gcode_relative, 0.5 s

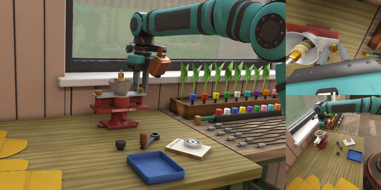R 864 170 135, 0 0 -100, 50 -87 0, 35. Camera -184 552 372, 91 -34 -23, -34 -94 7

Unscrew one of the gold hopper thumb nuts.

G91 G1 X0.1 Y0.3 Z0.6 A-0.1 B0.0 C0.3 S0.0
